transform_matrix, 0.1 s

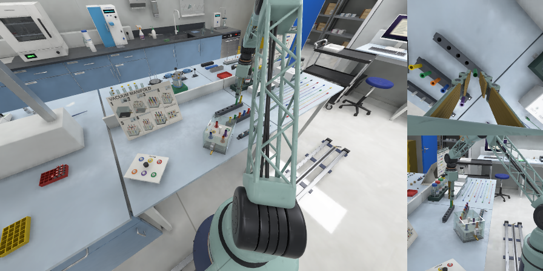R 729 -599 135, 0 0 -100, 56 -83 0, 29. Base. Head -33 48. Camera 46 168 727, 57 -36 -74, -54 -84 0
matrix: 0.829 0.559 0.001 0.729 0.559 -0.829 -0.002 -0.599 -0.001 0.002 -1.000 0.135; gripper: 0.029
base: 0.000 0.000 0.000
head: -0.568 0.835

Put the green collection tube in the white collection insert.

matrix: 0.829 0.559 0.001 0.729 0.559 -0.829 -0.002 -0.599 0.000 0.002 -1.000 0.124
